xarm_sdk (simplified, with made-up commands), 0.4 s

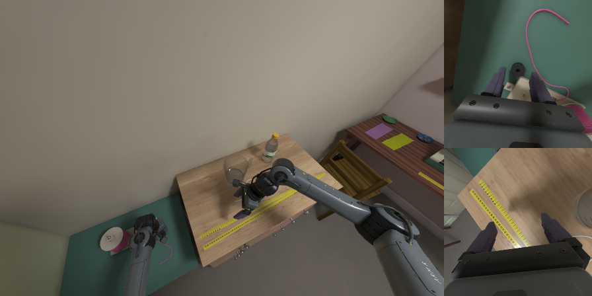R 459 -120 290, 0 46 -89, 97 -22 -11, 94. L 458 294 52, 0 0 -100, -55 84 0, 51. Base. Camera 236 -13 978, 64 -11 -76, -16 -99 0
right.set_servo_cartesian([459.0, -120.3, 289.8, -172.8, -26.8, 74.0])
right.set_gripper_position(850)
left.set_servo_cartesian([458.5, 294.0, 52.3, 179.8, 0.0, -146.9])
left.set_gripper_position(465)
base.move(0.0, 0.0, 0.0)

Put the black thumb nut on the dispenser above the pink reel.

right.set_servo_cartesian([458.9, -120.3, 289.7, -172.8, -26.8, 74.0])
left.set_servo_cartesian([459.3, 294.6, 41.9, 179.8, 0.0, -152.4])
left.set_gripper_position(410)
base.move(-0.1, 0.0, 0.0)
